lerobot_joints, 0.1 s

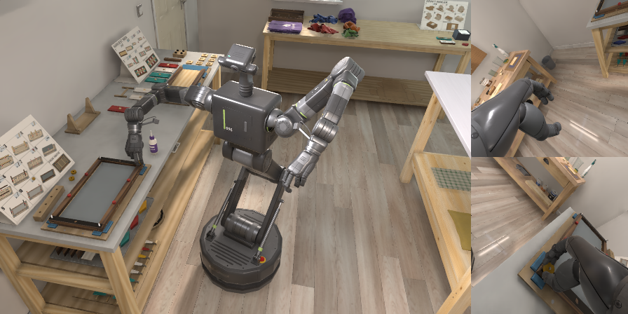R joints -35 72 39 122 89 -62 -16, 344 -379 58, 0 1 -100, 82 57 1, 14, tips 13 33 123, 24 58 124, 7 66 125, -10 43 56, -22 41 51. L joints 21 147 -27 120 -19 37 146, 331 394 271, 0 0 -100, -95 30 0, 46, tips 15 -16 124, 24 -77 125, 6 -77 125, -10 -40 66, -22 -39 60. Torso joints 295. Base. Camera 1235 688 1119, -68 -40 -62, -52 85 1
{"right_j1.pos": -35.3, "right_j2.pos": 72.4, "right_j3.pos": 39.1, "right_j4.pos": 122.1, "right_j5.pos": 88.7, "right_j6.pos": -61.7, "right_j7.pos": -16.0, "right_grip.pos": 15, "right_thumb_x.pos": 12.8, "right_thumb_y.pos": 33.2, "right_thumb_z.pos": 123.2, "right_index_x.pos": 23.7, "right_index_y.pos": 58.1, "right_index_z.pos": 124.2, "right_middle_x.pos": 7.2, "right_middle_y.pos": 66.3, "right_middle_z.pos": 125.0, "right_ring_x.pos": -10.1, "right_ring_y.pos": 43.0, "right_ring_z.pos": 55.7, "right_little_x.pos": -21.8, "right_little_y.pos": 41.4, "right_little_z.pos": 50.9, "left_j1.pos": 21.5, "left_j2.pos": 146.7, "left_j3.pos": -26.8, "left_j4.pos": 119.7, "left_j5.pos": -19.5, "left_j6.pos": 37.0, "left_j7.pos": 146.2, "left_grip.pos": 48, "left_thumb_x.pos": 14.8, "left_thumb_y.pos": -16.1, "left_thumb_z.pos": 124.2, "left_index_x.pos": 23.7, "left_index_y.pos": -76.9, "left_index_z.pos": 125.2, "left_middle_x.pos": 5.7, "left_middle_y.pos": -77.0, "left_middle_z.pos": 124.8, "left_ring_x.pos": -10.2, "left_ring_y.pos": -39.9, "left_ring_z.pos": 65.7, "left_little_x.pos": -21.6, "left_little_y.pos": -38.9, "left_little_z.pos": 59.8, "t1.pos": 295.1, "forward.pos": 0.0, "left.pos": 0.0, "turn_left.pos": 0.0}

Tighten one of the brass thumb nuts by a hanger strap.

{"right_j1.pos": -35.3, "right_j2.pos": 72.4, "right_j3.pos": 39.1, "right_j4.pos": 122.1, "right_j5.pos": 88.7, "right_j6.pos": -61.6, "right_j7.pos": -16.1, "right_grip.pos": 0, "right_thumb_x.pos": 24.6, "right_thumb_y.pos": 63.2, "right_thumb_z.pos": 109.2, "right_index_x.pos": 21.3, "right_index_y.pos": 47.5, "right_index_z.pos": 119.9, "right_middle_x.pos": 5.0, "right_middle_y.pos": 46.3, "right_middle_z.pos": 115.0, "right_ring_x.pos": -10.2, "right_ring_y.pos": 43.3, "right_ring_z.pos": 55.4, "right_little_x.pos": -21.4, "right_little_y.pos": 41.3, "right_little_z.pos": 50.9, "left_j1.pos": 21.4, "left_j2.pos": 146.7, "left_j3.pos": -26.8, "left_j4.pos": 119.7, "left_j5.pos": -19.5, "left_j6.pos": 37.0, "left_j7.pos": 146.2, "left_grip.pos": 48, "left_thumb_x.pos": 14.9, "left_thumb_y.pos": -16.4, "left_thumb_z.pos": 124.2, "left_index_x.pos": 23.7, "left_index_y.pos": -76.2, "left_index_z.pos": 125.1, "left_middle_x.pos": 5.8, "left_middle_y.pos": -76.9, "left_middle_z.pos": 124.9, "left_ring_x.pos": -10.4, "left_ring_y.pos": -40.1, "left_ring_z.pos": 65.8, "left_little_x.pos": -21.3, "left_little_y.pos": -39.1, "left_little_z.pos": 59.1, "t1.pos": 295.1, "forward.pos": -0.2, "left.pos": 0.1, "turn_left.pos": 0.0}
